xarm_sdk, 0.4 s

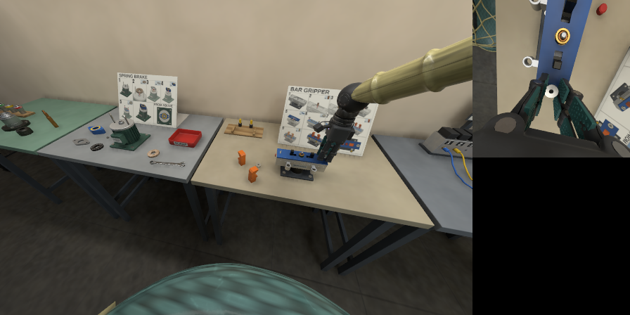R 685 -212 114, 0 1 -100, 100 -8 0, 21. Base. Camera 132 19 531, 72 18 -67, 24 -97 0
arm.set_servo_cartesian([684.6, -212.3, 113.9, 179.8, -0.3, 85.5])
arm.set_gripper_position(156)
base.move(0.0, 0.0, 0.0)

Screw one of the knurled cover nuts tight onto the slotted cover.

arm.set_servo_cartesian([684.5, -211.5, 115.7, 179.8, -0.3, 85.6])
arm.set_gripper_position(270)
base.move(0.1, 0.0, 0.0)
